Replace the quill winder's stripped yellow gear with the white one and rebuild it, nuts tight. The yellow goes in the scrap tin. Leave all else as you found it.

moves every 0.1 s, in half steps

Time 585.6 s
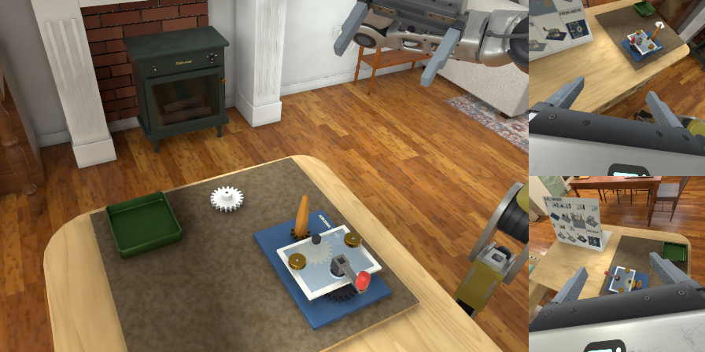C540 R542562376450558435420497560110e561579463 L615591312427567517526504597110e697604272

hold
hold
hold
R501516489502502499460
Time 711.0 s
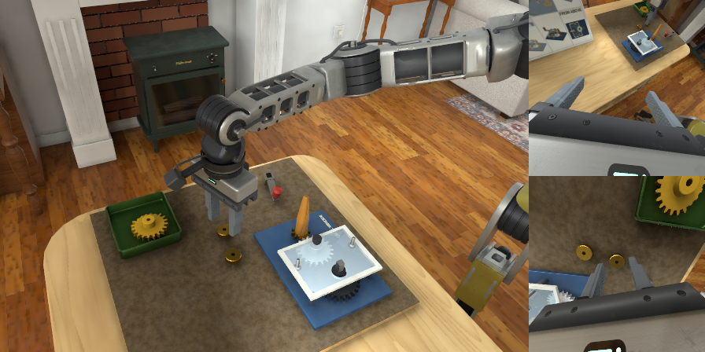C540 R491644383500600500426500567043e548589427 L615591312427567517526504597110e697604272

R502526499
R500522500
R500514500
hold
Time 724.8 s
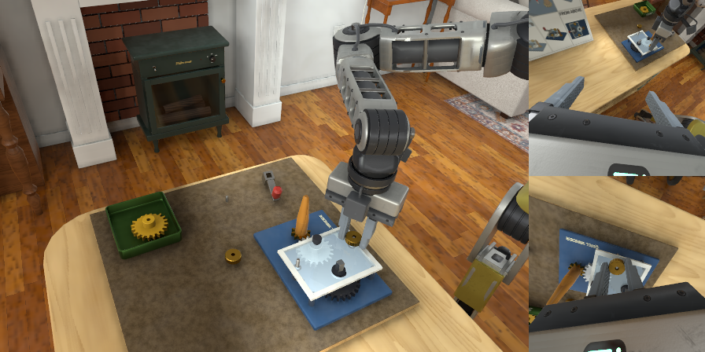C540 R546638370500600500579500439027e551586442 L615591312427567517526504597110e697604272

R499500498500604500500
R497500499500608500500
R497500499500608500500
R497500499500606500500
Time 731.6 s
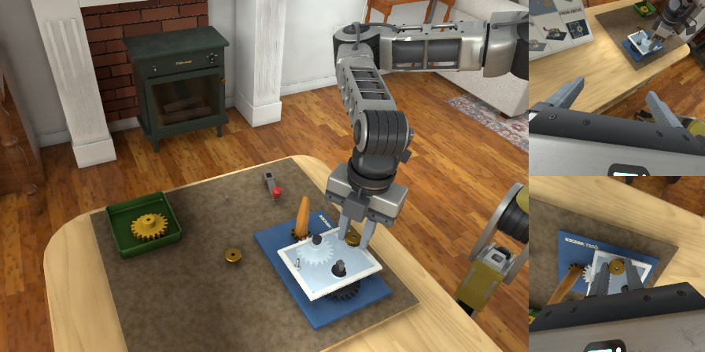C540 R546638370500600500579500438027e551585442 L615591312427567517526504597110e697604272

R498500501500604500500
R500500500500606500500
R500500500500606500500
R500500500500608500500
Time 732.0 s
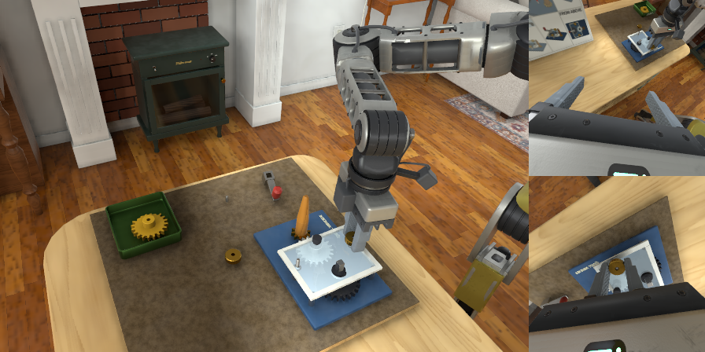C540 R546638370500600500512500401027e551587442 L615591312427567517526504597110e697604272

R500500500500608500500
R500500500500606500500
R500500500500606500500
R500500500499608498500
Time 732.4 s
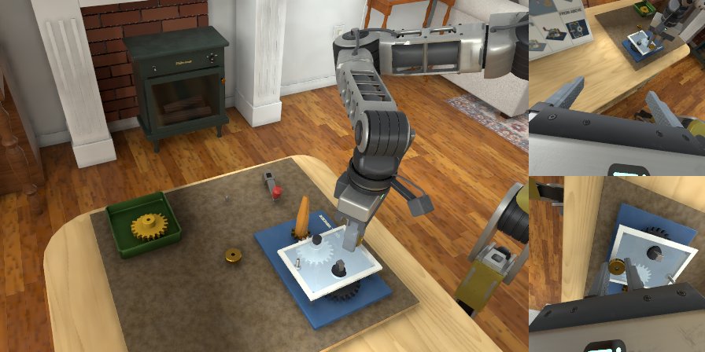C540 R546638370500600500437500422027e551588442 L615591312427567517526504597110e697604272

R500500500499608498500
R500500500500606500500
R500500500500606500500
R500500500500608500500
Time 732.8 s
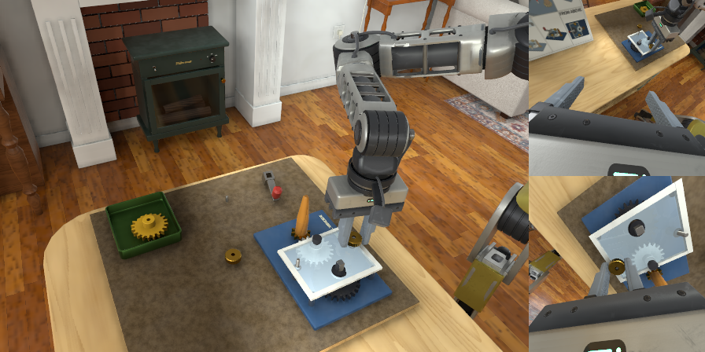C540 R546638370500600500400500490027e552590442 L615591312427567517526504597110e697604272

R500500500500608500500
R500500500500606500500e500500500
R500500500499606498500
R500500500499608498500
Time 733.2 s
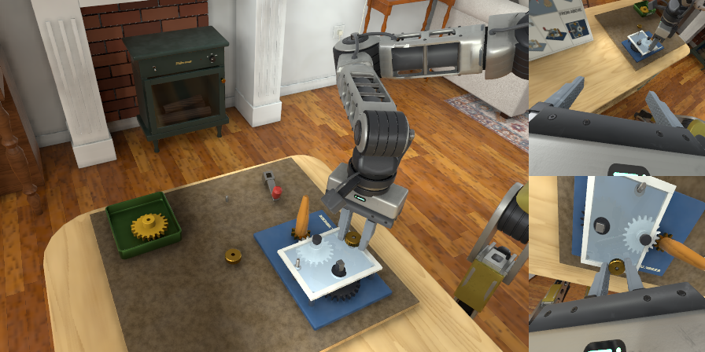C540 R546638370500600500424500564027e552590442 L615591312427567517526504597110e697604272

R500500500499608498500
R500500500499606498500
R500500500499606498500
R500500500500608500500
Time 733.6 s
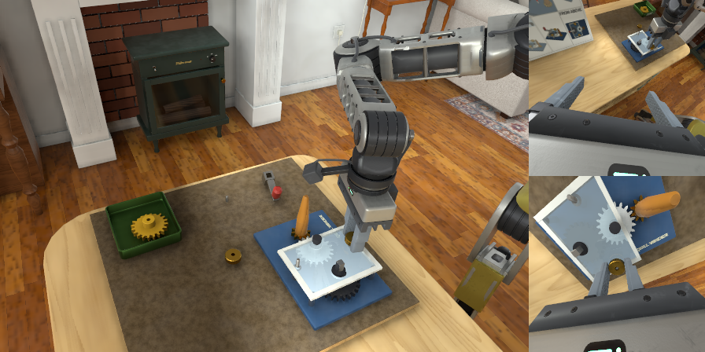C540 R546639370500600500492500600027e552592442 L615591312427567517526504597110e697604272

R500500500500608500500
R500500500500606500500
R500500500500606500500
R500500500500608500500
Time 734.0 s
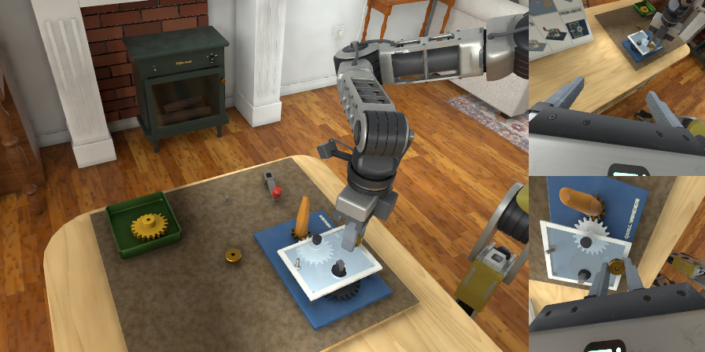C540 R546639370500600500566500575027e553594441 L615591312427567517526504597110e697604272

R500500500500608500500
R500500500500600500500
R500500500500562500500
R498500501500522500500
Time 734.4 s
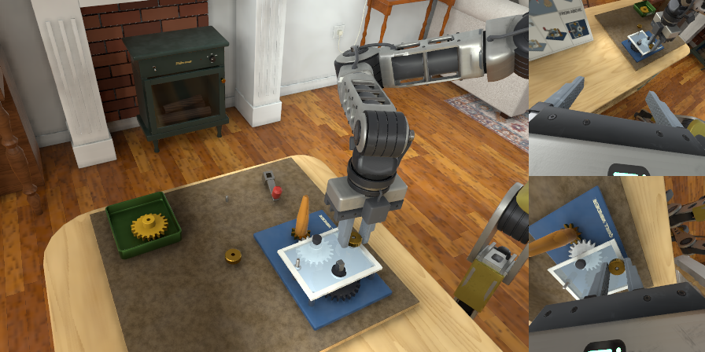C540 R546639370500600500596500527027e554596441 L615591312427567517526504597110e697604272

hold
hold
R498500501500484500510
R498500501500464500509
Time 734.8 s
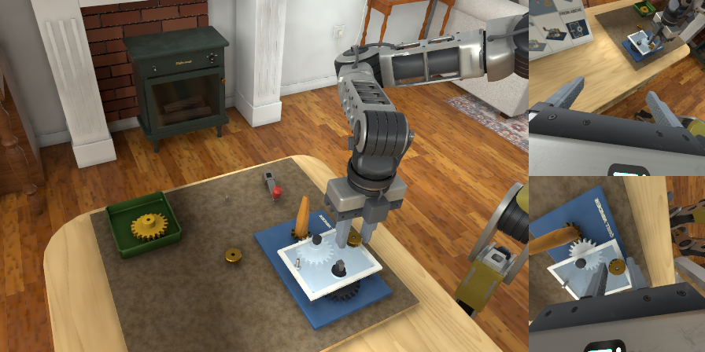C540 R546639370500600500594500534037e554596441 L615591312427567517526504597110e697604272

R500500500500434500500
R502500499500408500500
R502500499500396500500
R500500500500394500500
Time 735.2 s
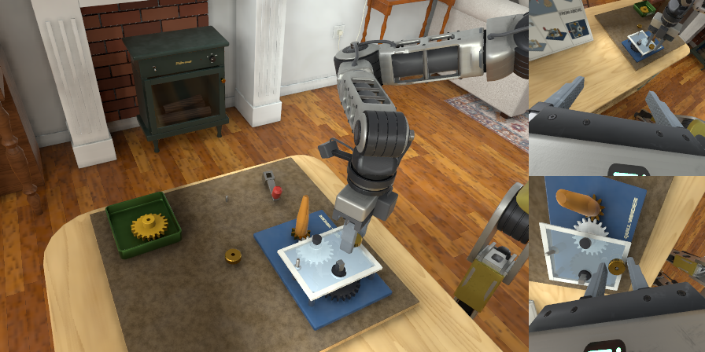C540 R546639370500600500552500585036e553594441 L615591312427567517526504597110e697604272

R498500501500394500500
R498500501500394500500
R500500500500392500500
R500498500500392500500
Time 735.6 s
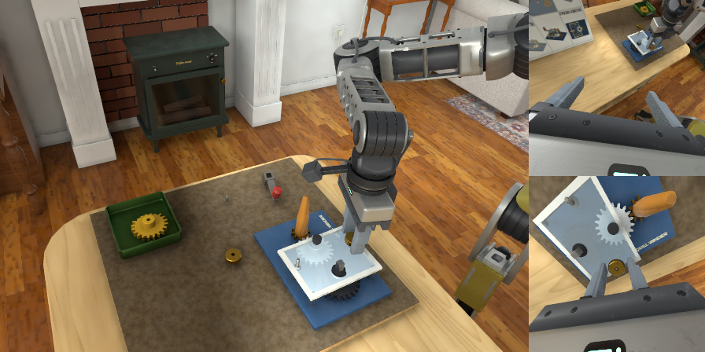C540 R546639370500600500485500599036e552593441 L615591312427567517526504597110e697604272

R502500499500394500500
R502500499500394500500
R500500500500394500500
R500500500500394500500
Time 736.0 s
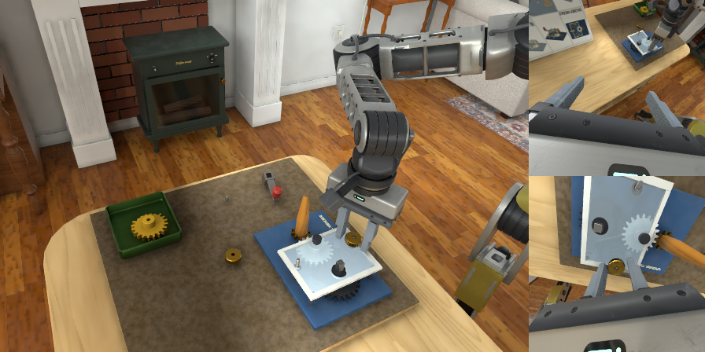C540 R546639370500600500414500551036e552591442 L615591312427567517526504597110e697604272

R500500500500392500500
R500500500500392500500
R498500501500394500500
R498498501500394500500
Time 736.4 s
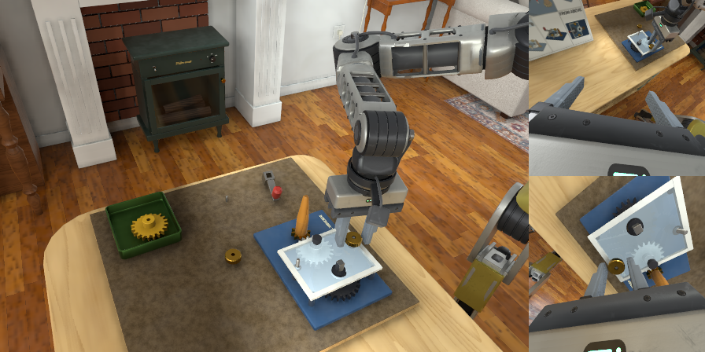C540 R546638370500600500403500474036e552590442 L615591312427567517526504597110e697604272

R500498500500394500500e497486503
R502500499500394500500
R500500500500392500500
R500500500500392500500
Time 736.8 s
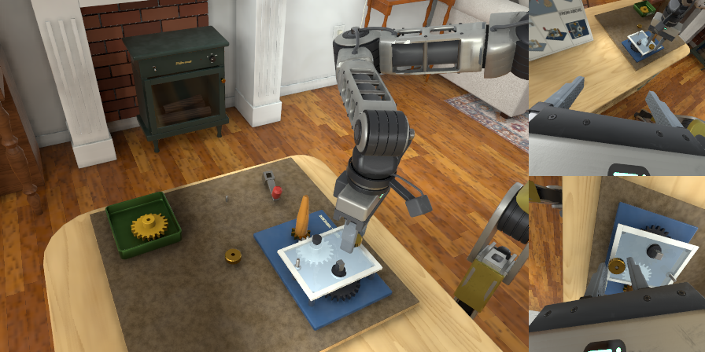C540 R546638370500600500451500413036e551588442 L615591312427567517526504597110e697604272

R500500500500394500500
R500500500500394500500
R500500500500394500500
R500500500500394500500
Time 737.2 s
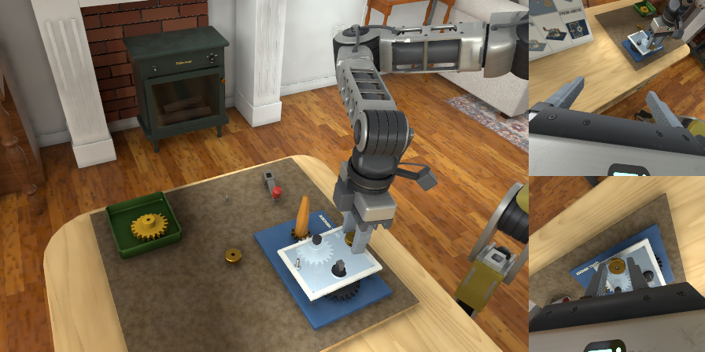C540 R546638370500600500528500404036e551587442 L615591312427567517526504597110e697604272

R500500500500392500500
R500500500500392500500
R500500500500394500500
R500500500500402500500
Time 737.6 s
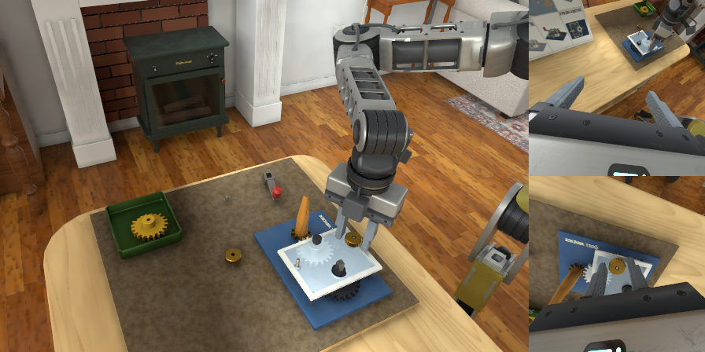C540 R546638370500600500588500452036e551586442 L615591312427567517526504597110e697604272

R500500500501438502500
R500500500501476502500
hold
hold
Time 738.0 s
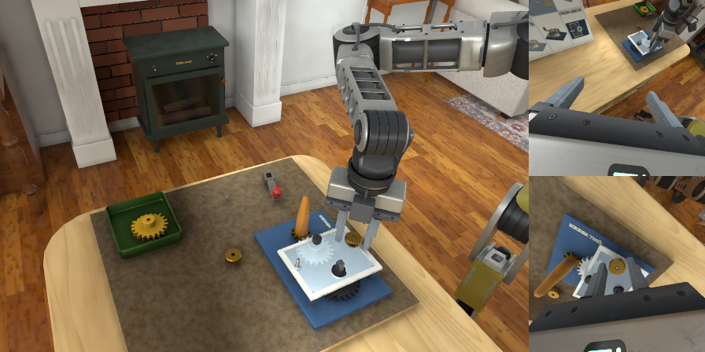C540 R546638370500600500595500470036e551586442 L615591312427567517526504597110e697604272

R500498500500516500464
R500498500500536500500
R498500501500566500500
R498500501500592500500
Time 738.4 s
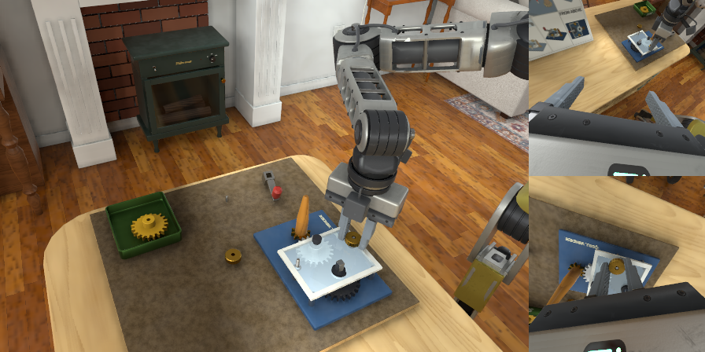C540 R546638370500600500579500438027e551586442 L615591312427567517526504597110e697604272

R500500500500606500500
R500500500500608500500
R500500500499606498500
R500500500499606498500e500498500
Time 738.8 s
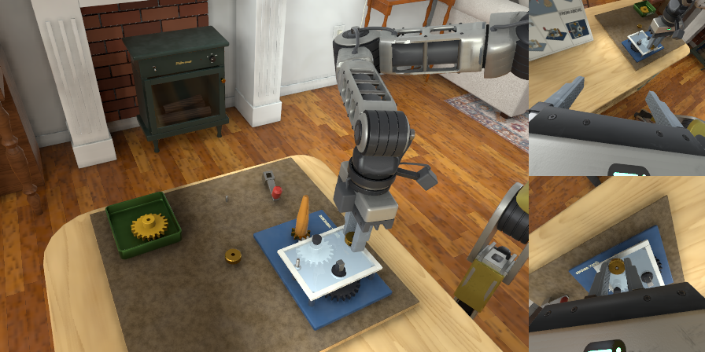C540 R546638370500600500521500402027e551587442 L615591312427567517526504597110e697604272

R500500500500608500500
R500500500500608500500
R500500500500606500500
R500500500500606500500
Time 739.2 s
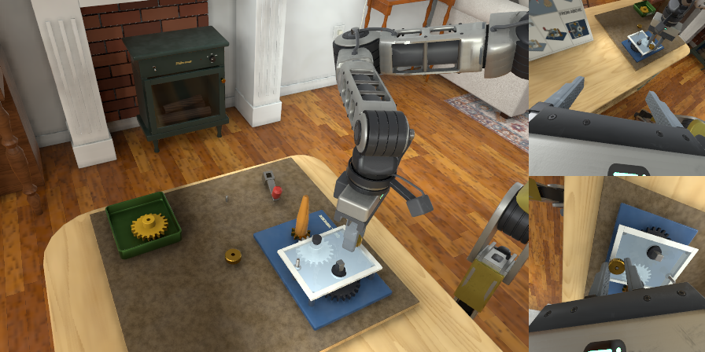C540 R546638370500600500437500422027e551588442 L615591312427567517526504597110e697604272

R500500500500606500500
R500500500500606500500
R500500500500608500500
R500500500500608500500
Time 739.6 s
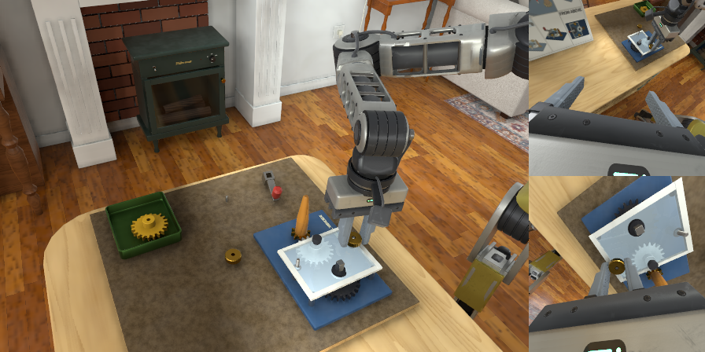C540 R546638370500600500400500491027e552589442 L615591312427567517526504597110e697604272

R500500500500606500500
R500500500500606500500
R500500500500608500500
R500500500500608500500
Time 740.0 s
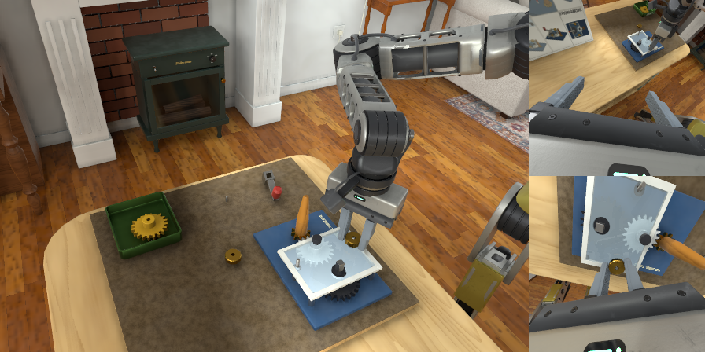C540 R546638370500600500424500565027e552591442 L615591312427567517526504597110e697604272

R500500500500606500500
R500500500500606500500e500500500
R500500500500606500500
R500500500500606500500
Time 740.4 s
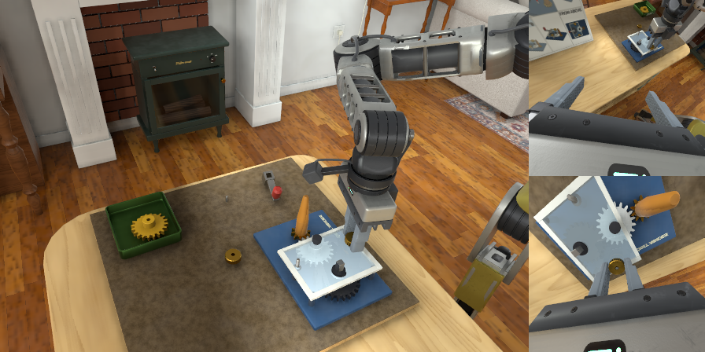C540 R546638370500600500492500600027e552592442 L615591312427567517526504597110e697604272

R500500500500608500500
R500500500500608500500
R500500500500606500500
R498500501500606500500
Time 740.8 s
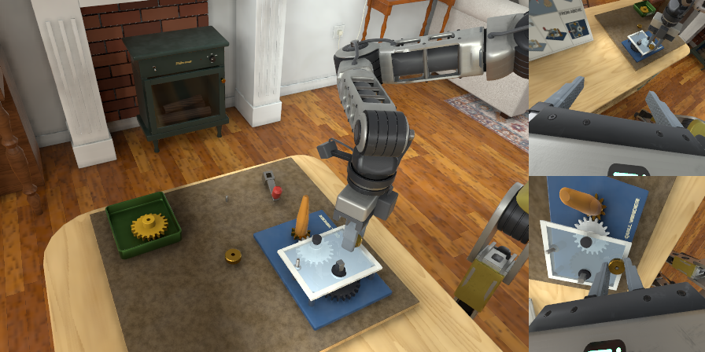C540 R546638370500600500566500575027e553594441 L615591312427567517526504597110e697604272

R498500501500608500500
R498500501500600500500
R498500501500562500500
R498500501500524500500
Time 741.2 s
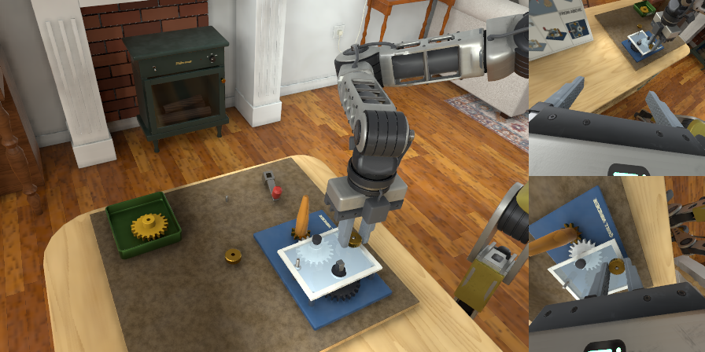C540 R546639370500600500596500529027e553595441 L615591312427567517526504597110e697604272

hold
hold
R498500501500484500510
R498500501500462500500
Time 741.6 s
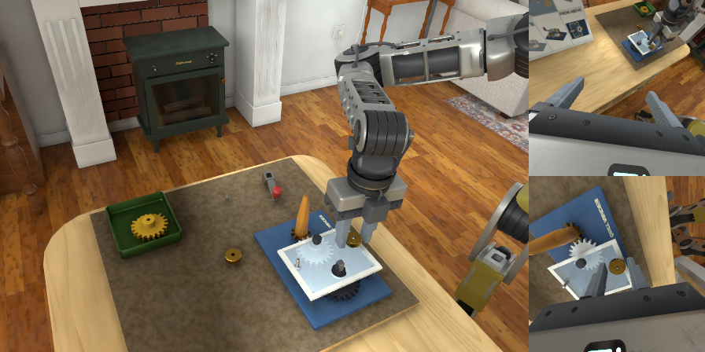C540 R546638370500600500594500534037e553595441 L615591312427567517526504597110e697604272

R500500500500432500500
R502500499500408500500
R500500500500396500500
R500502500500394500500
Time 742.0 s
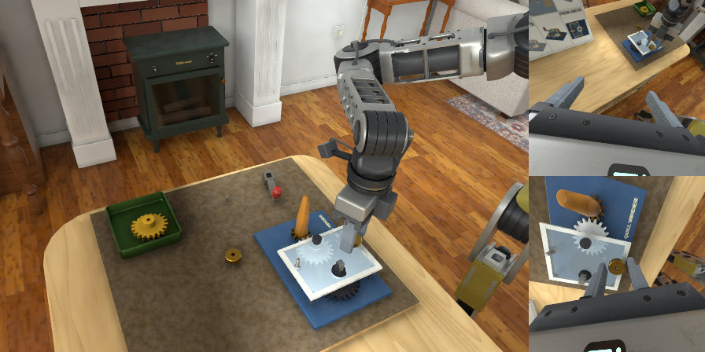C540 R546639370500600500552500585037e553594441 L615591312427567517526504597110e697604272

R499500498500394500500
R500500500500392500500
R500500500500392500500
R500500500500394500500
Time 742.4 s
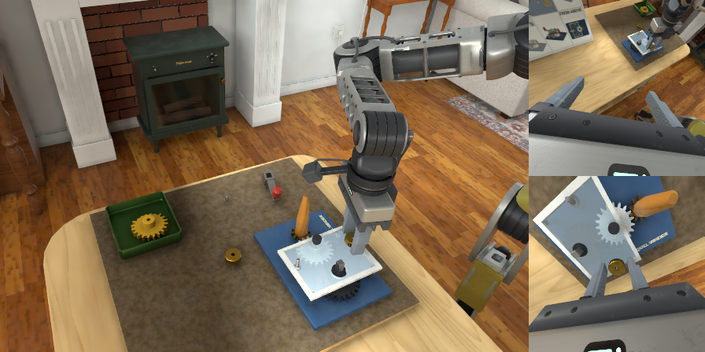C540 R546639370500600500475500597037e552592441 L615591312427567517526504597110e697604272

R500500500500394500500
R500500500500394500500
R500500500500392500500
R500500500500392500500
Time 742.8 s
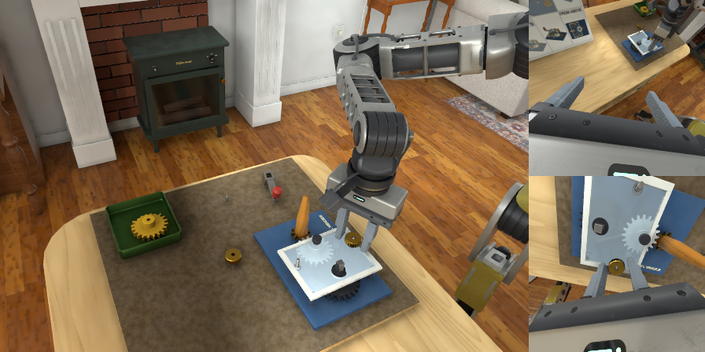C540 R546639370500600500413500550037e552591441 L615591312427567517526504597110e697604272

R500500500500394500500
R500500500500394500500
R500500500500394500500
R500500500500394500500
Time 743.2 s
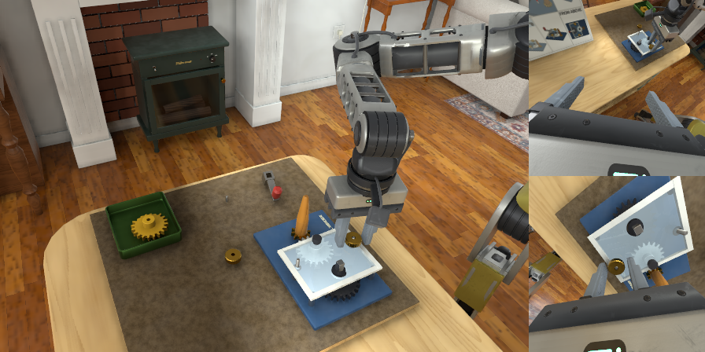C540 R546639370500600500404500474037e552590442 L615591312427567517526504597110e697604272

R500500500500392500500
R500500500500392500500
R500500500500394500500
R500500500500394500500
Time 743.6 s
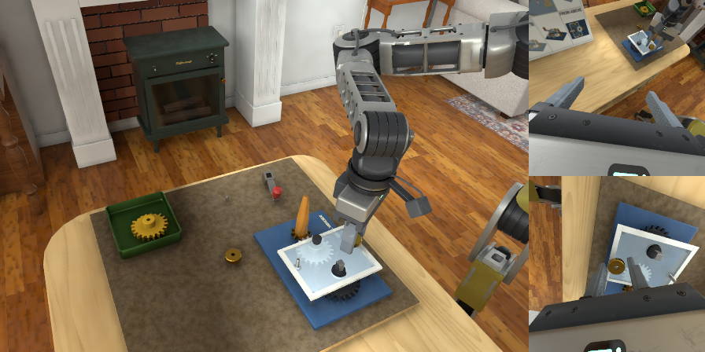C540 R546639370500600500451500413037e551588442 L615591312427567517526504597110e697604272

R500500500500394500500
R500500500500392500500
R500500500500392500500
R500498500500394500500
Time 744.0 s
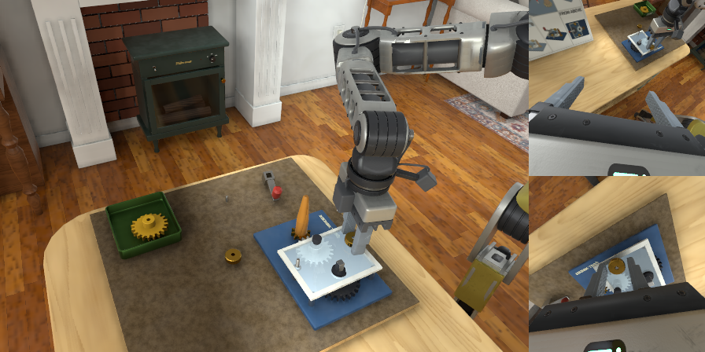C540 R546639370500600500529500404037e551587442 L615591312427567517526504597110e697604272

R500498500500394500500
R500500500502394499500
R500502500502394499500
R500500500500400500500
